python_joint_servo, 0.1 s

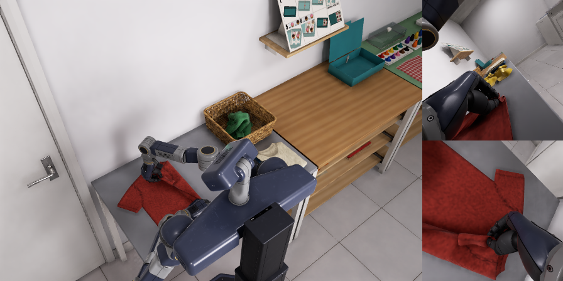R joints -22 80 -80 4 81 -80 -62, 603 13 839, -2 -57 -82, 3 82 -57, 1, tips 14 40 123, 21 55 126, 4 57 125, -13 58 123, -29 60 110. L joints 73 34 -120 108 92 -40 -69, 289 -66 835, 2 -57 -82, -3 82 -57, 2, tips 14 -37 124, 21 -53 126, 3 -56 125, -14 -59 123, -30 -60 110. Torso joints 551. Base. Camera -525 524 2389, 55 -41 -73, -60 -80 0
right.servo_j([-0.391, 1.403, -1.396, 0.078, 1.420, -1.396, -1.074])
right.gripper.move(0.001)
right.move_thumb(0.014, 0.040, 0.123)
right.move_index(0.021, 0.055, 0.126)
right.move_middle(0.004, 0.057, 0.125)
right.move_ring(-0.013, 0.058, 0.123)
right.move_little(-0.029, 0.060, 0.110)
left.servo_j([1.282, 0.594, -2.096, 1.879, 1.597, -0.703, -1.208])
left.gripper.move(0.002)
left.move_thumb(0.014, -0.037, 0.124)
left.move_index(0.021, -0.053, 0.126)
left.move_middle(0.003, -0.056, 0.125)
left.move_ring(-0.014, -0.059, 0.123)
left.move_little(-0.030, -0.060, 0.110)
torso.move(0.551)
base.move(0.000, 0.000, 0.000)

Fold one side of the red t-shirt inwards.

right.servo_j([-0.406, 1.413, -1.389, 0.059, 1.422, -1.402, -1.080])
right.gripper.move(0.036)
right.move_thumb(0.015, 0.020, 0.124)
right.move_index(0.021, 0.073, 0.125)
right.move_middle(0.004, 0.071, 0.125)
right.move_ring(-0.013, 0.072, 0.122)
right.move_little(-0.028, 0.072, 0.110)
left.servo_j([1.293, 0.612, -2.092, 1.904, 1.600, -0.711, -1.190])
left.gripper.move(0.037)
left.move_thumb(0.015, -0.020, 0.125)
left.move_index(0.021, -0.073, 0.126)
left.move_middle(0.004, -0.073, 0.125)
left.move_ring(-0.013, -0.072, 0.121)
left.move_little(-0.028, -0.072, 0.109)
